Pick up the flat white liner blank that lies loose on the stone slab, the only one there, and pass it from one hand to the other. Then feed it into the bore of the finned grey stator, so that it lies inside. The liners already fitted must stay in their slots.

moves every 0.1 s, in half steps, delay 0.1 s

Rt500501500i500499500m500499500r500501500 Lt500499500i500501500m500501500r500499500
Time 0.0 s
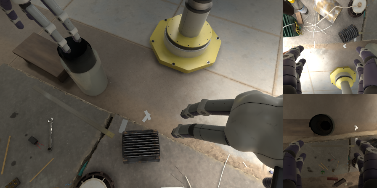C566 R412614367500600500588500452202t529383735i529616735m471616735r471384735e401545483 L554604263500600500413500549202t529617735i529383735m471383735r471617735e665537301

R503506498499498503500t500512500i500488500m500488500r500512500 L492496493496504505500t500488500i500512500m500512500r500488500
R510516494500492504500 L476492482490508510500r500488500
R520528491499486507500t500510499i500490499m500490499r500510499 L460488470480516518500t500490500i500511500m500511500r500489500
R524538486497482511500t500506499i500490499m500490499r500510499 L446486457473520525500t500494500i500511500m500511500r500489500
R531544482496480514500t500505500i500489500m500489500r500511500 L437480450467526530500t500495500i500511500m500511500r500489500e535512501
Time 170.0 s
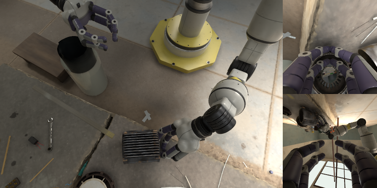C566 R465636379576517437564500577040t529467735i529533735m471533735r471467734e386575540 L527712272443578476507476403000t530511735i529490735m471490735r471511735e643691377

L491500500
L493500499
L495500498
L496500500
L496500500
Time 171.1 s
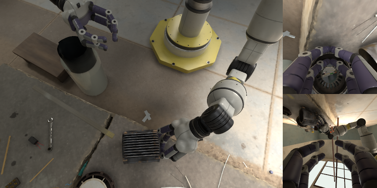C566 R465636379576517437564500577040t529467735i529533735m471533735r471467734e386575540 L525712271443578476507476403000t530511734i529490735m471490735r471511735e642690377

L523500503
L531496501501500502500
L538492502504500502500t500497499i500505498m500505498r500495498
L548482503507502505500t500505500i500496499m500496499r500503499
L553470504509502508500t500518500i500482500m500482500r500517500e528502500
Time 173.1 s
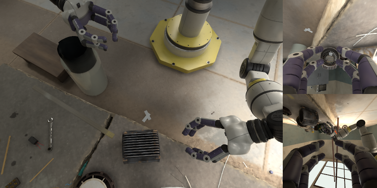C566 R465636379576517437564500577040t529467735i529533735m471533735r471467734e386575540 L561690277428569494508500400050t530538735i529462734m471462734r471538734e660690376

hold
hold
hold
hold
hold
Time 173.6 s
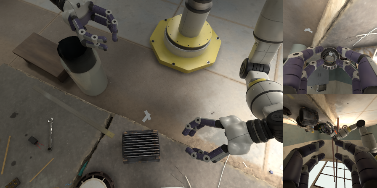C566 R465636379576517437564500577040t529467735i529533735m471533735r471467734e386575540 L561689277428569494508500400050t530538735i529462734m471462734r471538734e660690376

done
